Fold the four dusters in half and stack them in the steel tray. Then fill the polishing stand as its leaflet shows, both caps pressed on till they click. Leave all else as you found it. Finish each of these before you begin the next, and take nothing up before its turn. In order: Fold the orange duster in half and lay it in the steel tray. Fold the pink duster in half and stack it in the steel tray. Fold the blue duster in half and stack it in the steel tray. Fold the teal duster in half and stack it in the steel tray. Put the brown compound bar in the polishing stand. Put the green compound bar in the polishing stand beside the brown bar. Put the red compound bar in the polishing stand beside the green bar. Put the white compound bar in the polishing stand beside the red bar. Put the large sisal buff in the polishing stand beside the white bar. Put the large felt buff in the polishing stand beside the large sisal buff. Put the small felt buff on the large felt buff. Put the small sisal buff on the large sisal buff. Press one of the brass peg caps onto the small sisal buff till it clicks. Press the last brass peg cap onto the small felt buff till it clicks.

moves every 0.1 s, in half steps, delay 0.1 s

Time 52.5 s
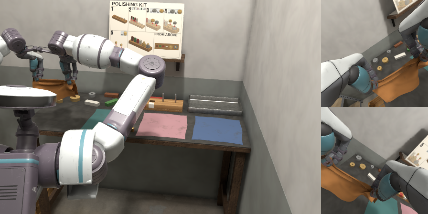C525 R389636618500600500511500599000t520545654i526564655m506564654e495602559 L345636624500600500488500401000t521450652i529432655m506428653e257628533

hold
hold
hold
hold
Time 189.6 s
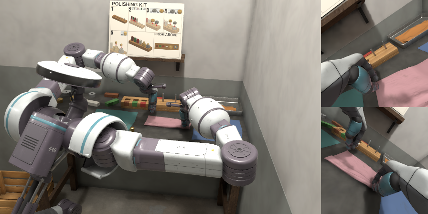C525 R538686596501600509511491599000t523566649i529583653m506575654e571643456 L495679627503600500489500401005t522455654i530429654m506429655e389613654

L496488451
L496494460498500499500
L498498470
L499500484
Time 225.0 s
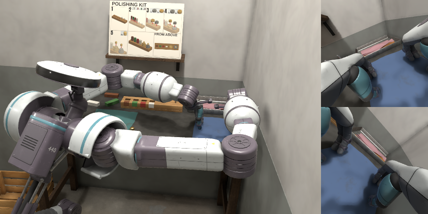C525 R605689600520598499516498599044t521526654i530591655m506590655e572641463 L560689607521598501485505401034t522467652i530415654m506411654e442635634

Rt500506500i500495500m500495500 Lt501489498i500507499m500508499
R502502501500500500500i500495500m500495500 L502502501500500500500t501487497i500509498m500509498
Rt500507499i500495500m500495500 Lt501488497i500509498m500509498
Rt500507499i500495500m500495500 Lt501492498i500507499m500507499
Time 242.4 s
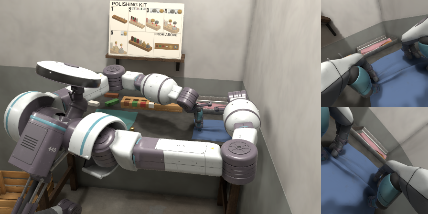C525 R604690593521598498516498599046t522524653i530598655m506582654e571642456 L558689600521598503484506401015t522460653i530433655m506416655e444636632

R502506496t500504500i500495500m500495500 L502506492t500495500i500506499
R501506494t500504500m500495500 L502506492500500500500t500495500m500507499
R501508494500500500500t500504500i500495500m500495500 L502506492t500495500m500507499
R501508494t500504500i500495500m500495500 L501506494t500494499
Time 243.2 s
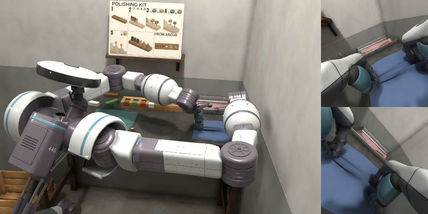C525 R604689591521598499516498599029t522531653i529592655m506570654e570643454 L558689599521598504485507401002t521453654i530436655m506424655e445636631

R503508495t500505500m500495500 Li500502499m500506499
R503506495500500500500t499505500i500494500m500495500 Li500501500
R502506496t499505500i500494500m500495500 Lm500506500
Rt499505500i500494500m500495500
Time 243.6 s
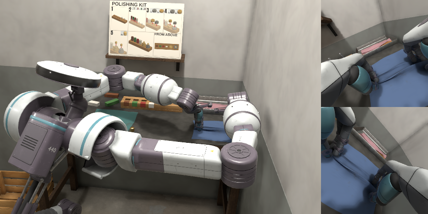C525 R604689590521598499516497599019t522536654i529586655m506564655e570643453 L558689599521598504485507401002t521454653i530436655m506427655e445636631

R503508499t500506500i501493500m500497500 Lt501494499i500504499m500502499
Rt500506500i501492499 Lt502486496i499510496m500505497
Rt500506500i500491499 Lt503478492i499515494m500507496
Rt500506500i500490499 Lt503479492i499515494m500508497
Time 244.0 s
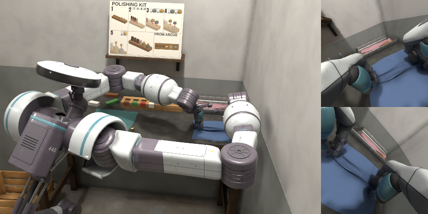C525 R604689590521598500516496599009t522542654i530583656m506561655e570643453 L558689599521598503485507401000t520450653i530439654m506429654e445636631

Rt500506500
Rt499506500i500491499
Rt499506500i500490499
Rt499507499
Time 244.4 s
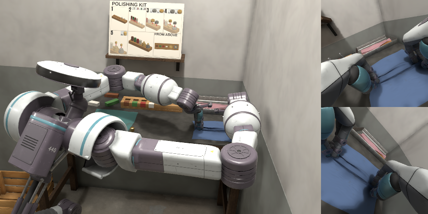C525 R604689590521598500516496599002t522547654i530577656m505562655e570643453 L558689599521598503485507401000t520449652i531440654m506430654e445636631

Rt499508499i500489498 Lt504481493
Ri500489498
Rt499503499i500490499
Ri500489498 Li497513494
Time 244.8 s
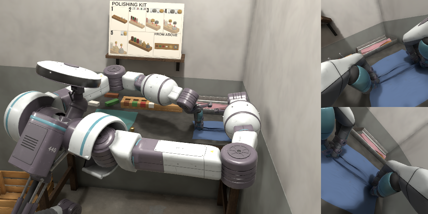C525 R604689590521598500516496599000t522551655i530572656m505563656e570643453 L558689599521598503485507401000t520448652i531440654m506430654e445636631

R502510496t499505498
Rt500514496i500489496m501495497 Li498514494
Rt501522493i499485494m501492496 L501504498
Rt502527490i499481492m501490495
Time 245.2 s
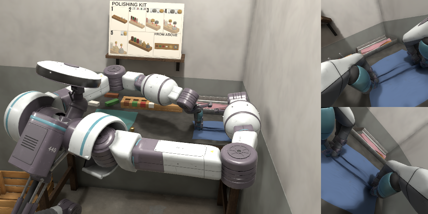C525 R604689590521598500516496599000t522550654i530570657m506563656e570643453 L558689599521598503485507401000t518448652i529439654m506430654e445636631

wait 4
R502508496
R501506494
hold
R501504494 L501502498
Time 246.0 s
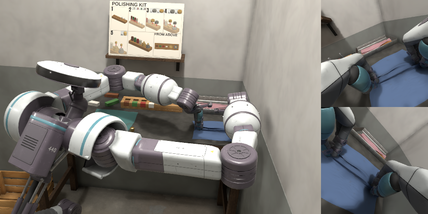C525 R604689590521598500516496599000t522552654i530570656m505563656e570643453 L558689599521598503485506401000t519448652i530439654m506430654e445636631

hold
R502504496 L501504498
R502506496
hold
R502504496
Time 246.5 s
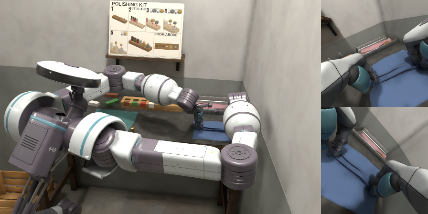C525 R603689589521598500516497599000t522552654i530570656m505563656e570643452 L558689598521598503485506401000t519448652i530439654m506430654e445636631

hold
hold
R503504499
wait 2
R503500499500500500500 L500500500
R503496499 L500494500
R502486501 L500486500
R499478502502498501500t501523491i499482493m501491495 L500480500500498500500t504487496i499511496m500504499
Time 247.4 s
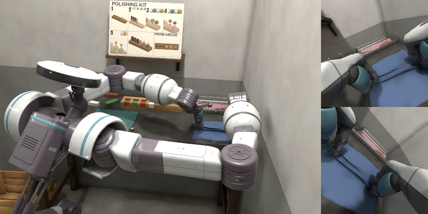C525 R604689589521598500516497599000t522552654i530570656m505563656e570643452 L558688598521598503485506401000t519448652i530439654m506431654e445636631

R498474504t501521492i499484493 L499476502t504493498i500507497m500502499
R501474503t501519493i499485494m501492496 L501474503t504492498
R502472505501498498500t500513496i499489496m501494497 L501472503501498498500e497474496
R501472507503498499500 L500472504e496460494
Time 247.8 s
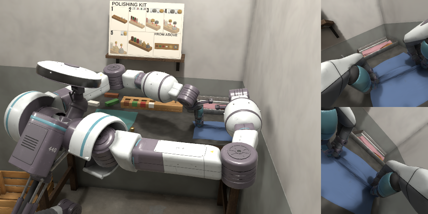C525 R604684590521598501515496599000t522552654i530569656m505563656e570642452 L559683599521598503485506401000t518450653i530441654m506432653e445634631

R499472506502498501500 L500472504e495454493
R499474506502498501500 L500472504500498500500e497462492
R500474509 L499472506e498474495
R502474510503498499500 L499474506503498499500
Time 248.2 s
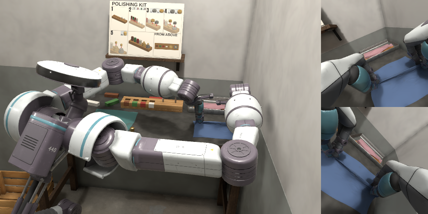C525 R604677591521598503513494599000t522551654i530570656m505563656e570641454 L559677600522597504487507401000t518451653i530441654m506432653e444625629

R501472512 L500474509503498499500
R501470512503498499500 L500472509
R500472513 L499472511501498498500
R501476516502498501500 L501474512
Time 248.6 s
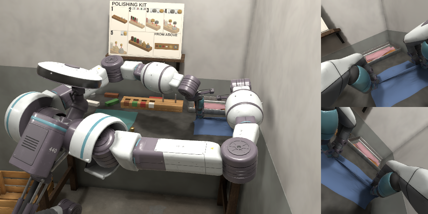C525 R604671594521598505512493599000t522551654i530570656m505563656e570639456 L559672601522597505488508401000t518451653i530441654m506432653e443622629

R501476516502498501500 L500476513503498499500
R501478516503498499500 L500476513e495480497
R501478516503498499500 L500476513501498498500
R501478516503498499500 L500478513501498498500
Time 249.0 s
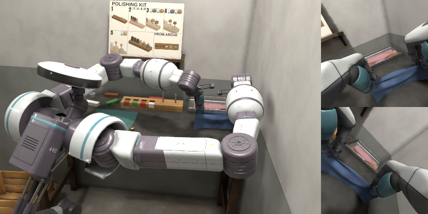C525 R604666597521598506510491599000t522551654i530570656m505563656e571637459 L559666604523597507490510401000t518451653i530441654m506432653e442619629

R500482518503498499500 L501484516503498499500
R503482520503498499500 L502482517
R503482520504498500500 L502482517503498499500
R502482519 L500482518504498500500
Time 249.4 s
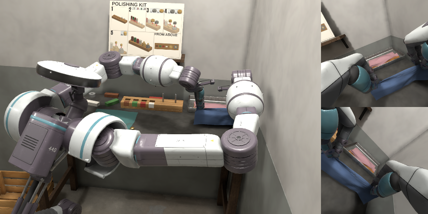C525 R604662601522597508509489599000t522551654i530570656m505563656e571634462 L559662607524597509491511401000t518451653i530441654m506432653e441617629

R501484521504500500500e503500513 L500482518
R501484521505500498500 L501484521504500500500
R502486523505498498500 L502486521505500498500
R501484525 L502486523505498498500
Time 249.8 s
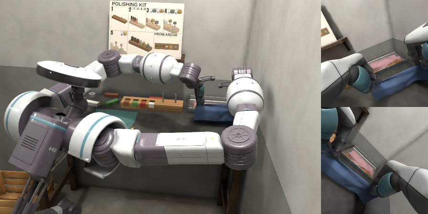C525 R605658606522597512508486599000t522551654i530570656m505563656e572633465 L559658612523597511492514401000t518451653i530441653m506432653e440615629

R501486525504500500500 L502486523e494486499
R502486526504500500500 L502486526504500500500
R502488526504498500500 L502486526504500500500
R501488528505498498500 L502490526504498500500
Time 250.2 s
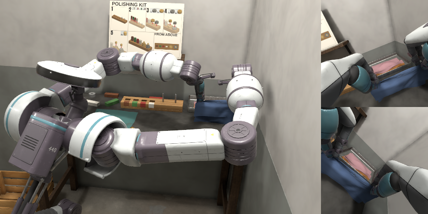C525 R605655611522596515508483598000t522551654i530570656m505563656e572631469 L560655617524596515493517402000t518450653i530441653m506432653e439613629

R503492524 L502492526
R502492521503500499500 L502492521503500499500
R500494518503500499500 L501494516503500499500
R501496512503500499500 L499496511503500499500
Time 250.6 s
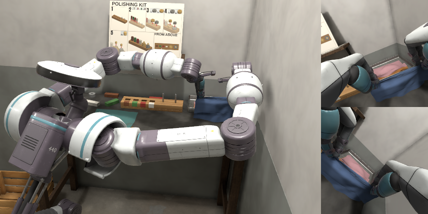C525 R606653617522596517507481598000t522551654i530570656m505563656e573629473 L560653623524596517493519402000t518450653i530442653m506432653e438612629

L499498506
R502500501
hold
hold
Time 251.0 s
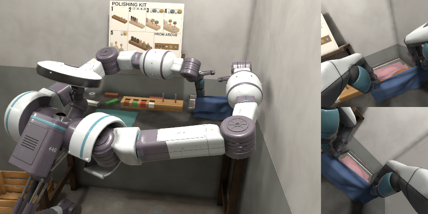C525 R606652618522596518507480598000t522551654i530570656m505563656e573629474 L560652624524595518493520402000t518451653i530442653m506432653e438612630

hold
hold
hold
hold
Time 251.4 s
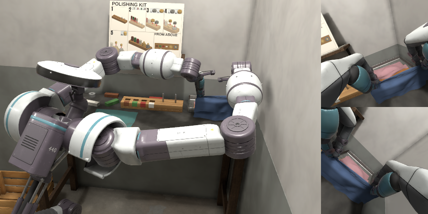C525 R606652618523596519507480598000t522551654i530570656m505563656e573629474 L560652624524595518493520402000t518451653i530442653m506432653e438612630

hold
hold
hold
hold
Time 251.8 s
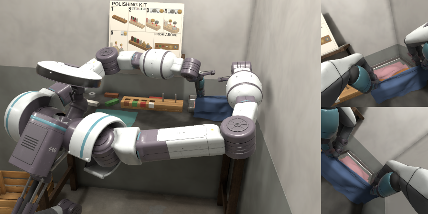C525 R606652618523596519507480598000t522551654i530570656m505563656e573629474 L560652624524595518493520402000t518451653i530442653m506432653e438612630

hold
R501502507 L502502505
R500504513 L501504512
R501508521502500501500 L502508519503498499500
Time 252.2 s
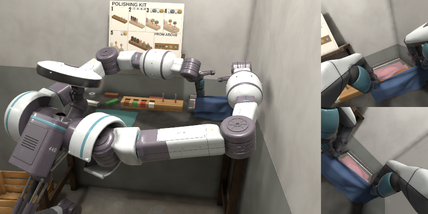C525 R606652619523596519507479598000t522551654i530570656m505563656e573629475 L560652624524595518493520402000t518451653i530442653m506432653e438612630

R501512525 L502512523
R502516523503498499500 L502514521503500499500
R501520521505498498500 L502516519504500500500e496500503
R501522512 L500516509
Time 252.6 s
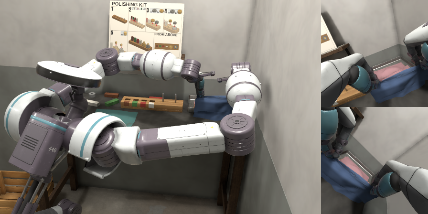C525 R606655624522595520506478597000t522551654i530570656m505563656e573629478 L561655629524595520494522403000t518451653i530442653m506432653e437614631

R502524501504500500500 L500516500503500499500
R501528494 L500520496503498499500
R500534491503500499500 L500524491503498499500
R498534490503500499500 L501524489503500499500
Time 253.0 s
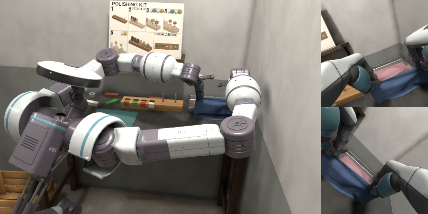C525 R606660625523595523506475597000t522551654i530570656m505563656e573631477 L561659630525594522495524403000t518451653i530442653m506432653e437615631

R499534488e502522483 L498524490
R497532487502498501500 L497522487502500501500
R498530486504498500500 L498524486504498500500
R499526484 L500524482
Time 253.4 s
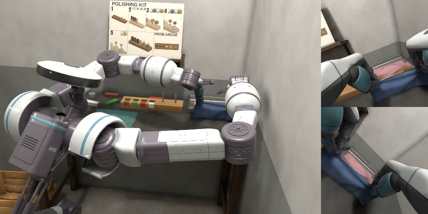C525 R606667623523594524505474596000t522551654i530570656m505563656e574635473 L560663628525594524495526404000t518451653i530442653m506432653e438617631

R498524481504500500500 L499522479504498500500
R498520481 L497520476504500500500
R498518477504498500500e498506486 L497522471504500500500e513518496
R498516477504498500500e496516469 L497522471504498500500e514534498
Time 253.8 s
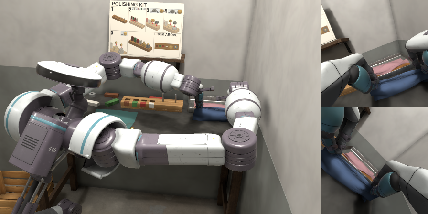C525 R605673619523593527505471596000t522551654i530570656m505563656e573638468 L560668623525593527496529404000t518451653i530442653m506432653e441619630

R497518476504500500500 L499522472504498500500e515530497
R498520474504500500500 L499522475
R498514477 L498522474503500499500
R498514474503498499500 L495522475504500500500
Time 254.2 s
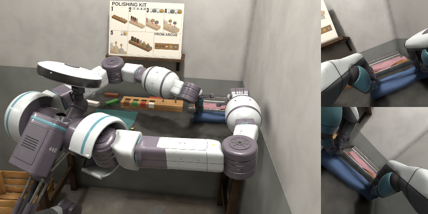C525 R605676614523592531504468595000t522551654i530570656m505563656e572641461 L560673618525592530497532405000t518451653i530442653m506432653e444625630

R498514474 L497522476
R498516474502500501500 L499522475502498501500
R497516476504500502500 L498520474502498501500
R498518474 L498520474503500499500
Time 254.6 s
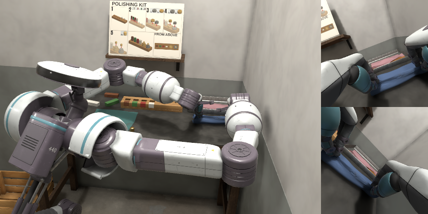C525 R604679608523592532503466594000t522551654i530570656m505563656e571644455 L559678612525591532497534406000t518451653i530442653m506432653e446627628

R498516474503498499500 L498522474503500499500e513504489
R498514479 L498520479
R498514481 L498516481502498501500
R498512486 L498514486
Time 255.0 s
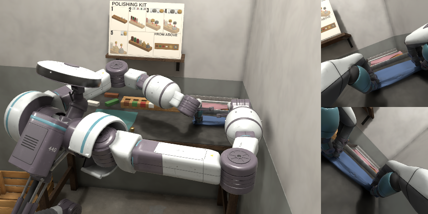C525 R604683603523591535503464593000t522551654i530570656m505563656e569646449 L558682607525591534498536407000t518451653i530442653m506432653e449628626

R500508491502500501500 L500510491
R500504496 L500504496
hold
hold
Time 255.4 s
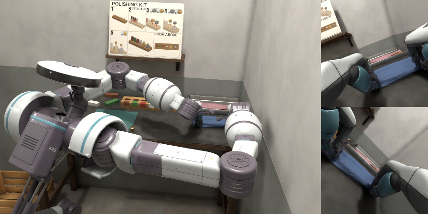C525 R604685601523591535503463593000t522551654i530570656m505563656e568647447 L558684605525590535498536407000t518451653i530442653m506432653e450630625

hold
R498496499t501510497i500491497m501497498 L498498499t504493498i499501500m500499501
R499494497t500496499i500503499m501509499 L499496497t504505500i500488503m500490502
Rt500480499i500516499m501518500 L499496497t503519500i500477503m500482501
Rt500477499i500518499m501522499 Lt503524500i501472501m500480500
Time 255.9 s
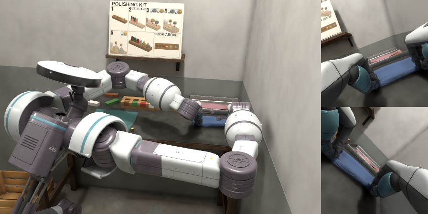C525 R603684601523591535503463593000t522551654i530570656m505565656e568647446 L558684605525590535498536407000t518451653i530439654m506430654e450630625

Rt500478499i500518499 Lt501519500i500478499m500486500
Rm500512499 Li500487498
Ri500504500
hold
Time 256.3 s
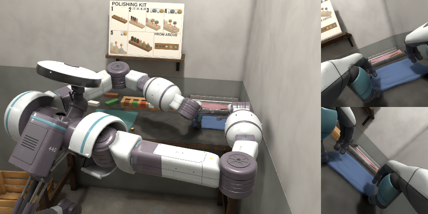C525 R603684601523591535503463593041t522527653i530590654m506587655e568647446 L558684604525590535498536407042t521473653i530412655m506410654e450630625

hold
hold
hold
R499494497498500499500 L500496500498502499500
R497490496496502500500 L499490497496502500500
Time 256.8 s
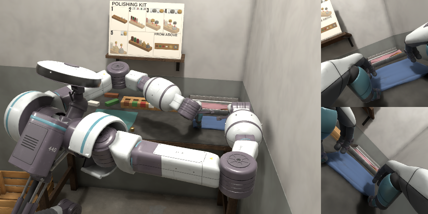C525 R603684600523591535503463593045t522525653i530591655m506591654e568647446 L558683604525591534498536407044t521475653i530410655m506410655e450630625

R498482495491502500500 L499486497493502501500
R499478493488502501500 L500484496490502502500
R500478496486504502500 L499482497487504503500
R498480499484504501500 L500482500486504502500
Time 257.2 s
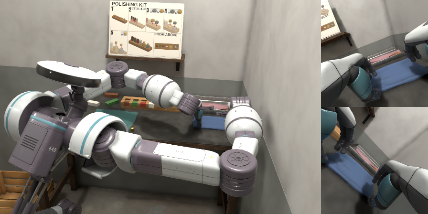C525 R603680599523593529504470595045t522525653i530591655m506591654e568646447 L558680603525593528496530405044t521475653i530410655m506410655e449629626

R499480502481504502500 L500484504483504502500e484494514
R500482504479504502500 L499486506480506503500
R501488507479504502500 L501486507480506503500e484494514
R500492509481504502500 L502490510483504502500e486490511
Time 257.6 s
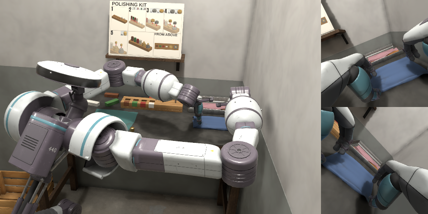C525 R603677599522596514508484598045t522525653i530591655m506591654e570642454 L558677603523596515492518402044t521475653i530410655m506410655e446629629

R500496504486504502500e507490530 L501494507487502503500e485484508
R501496503491502500500 L500496504490502502500e492482503
R502500501496502500500
hold
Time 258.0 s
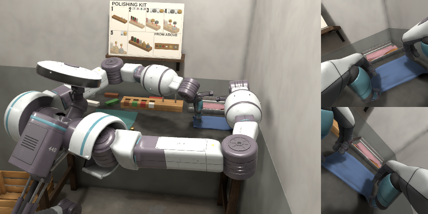C525 R603676599522597505510493599045t522525653i530591655m506591654e572639460 L558676605522597506490509401044t521475653i530410655m506409655e443626630

hold
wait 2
R500504500498500499500t500496500i500504500m500504500 L500504500t500503500i500496500m500497500
R500508500t500493500i500507500m500507500 L501508498t500506500i500493500m500494500
R501514503497500501500t500490501i500510500m500510500 L501514498497500501500
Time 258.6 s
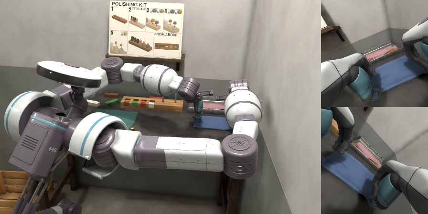C525 R603676599522597504510493599046t522525653i530591655m506592654e572639461 L558676605522597506490509401045t521475653i530409655m506409655e443626631

R502518501495500502500t500489501i500511500m500511500 L501518498
R502522501495500502500t500489500i500510500m500510500 L503522499496500500500
R502524501496500500500t500493500 L501524498496500500500
R502526501 L500524500497500501500
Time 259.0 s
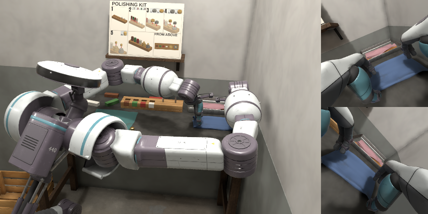C525 R604680599521598501510497599071t521512654i530604655m506604654e572639462 L558680604521598504490507401056t521480653i530403655m506404655e443628631

R500524500 L500522500
R501524498 L500520500e499506502
R500520500 L500518500e499506502
R500516500 L500514500e503504499
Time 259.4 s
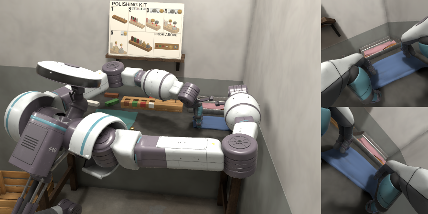C525 R604685599521598500510498599078t521509653i530607655m506607654e572640462 L558685604521598503490505401056t521480653i530403655m506404655e443631632

R500512500 L500512500
hold
hold
hold
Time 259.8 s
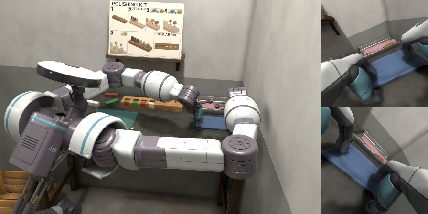C525 R604688599521598500510498599078t521509653i530607655m506607654e572640462 L558687604521598503490505401056t521480653i530403655m506404655e443632632

hold
hold
R500506500 L500504500
R502514501 L500512500
R502516501 L500516500
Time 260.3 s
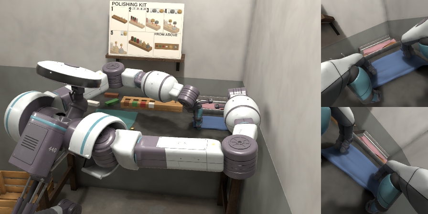C525 R604688599521598500510498599078t521509653i530607655m506607654e572640462 L558688604521598503490505401056t521480653i530403655m506404655e443632632

R502510501 L502512501
R500506500
hold
Lm500499500
hold
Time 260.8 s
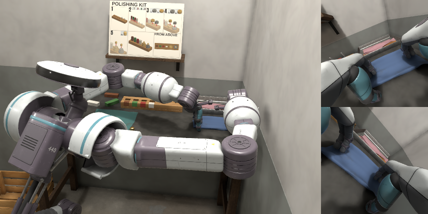C525 R604690599522598500510498599078t521509653i530607655m506607654e572641462 L558689604521598503490505401056t521480653i530403655m506404654e444633632

Lt500501501
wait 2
R503506499499500502500t501504500i500497500m500497500 L500506500500500500500t500497500i500504500m500503500
Rt501506500i500495500m500495500 Lt500495500i500505500m500504500
R501504498498500499500 L502504501500500500500i500505500m500505500
Ri500495500m500495500 Lt500495500i500505500m500505500
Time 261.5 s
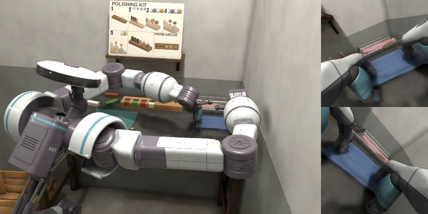C525 R604690599521598500510498599076t521509653i529606655m506605654e572641462 L558689604521598502490505401053t521479654i530406655m506405654e443633632

Rt500504500i500495500m500495500 Lt500495499i500505500m500505500
R501506498t500504500m500495500 Lt500495499i500505500m500505500
Ri500495500m500495500 Lt500495500i500505500
R502506496t500504500m500495500 Li500505500m500505500
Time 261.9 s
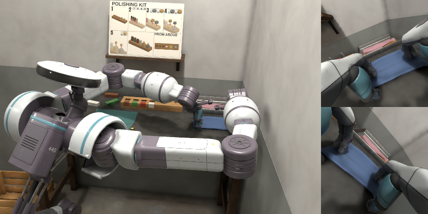C525 R604690599522598499510498599067t521514653i529604655m506599654e572641462 L558689604521598503490505401043t521474653i530412655m506409654e443633632

Rt500504500m500495500 Lt500497500i500505500m500505500
R501504498t500504500i501495500m500495500 Lt500496500i500505500
R501506498t500504500m500495500 Lt500495500i500505500m500505500
Rt500504500i500495500m500495500 L501504498i500505500m500505500
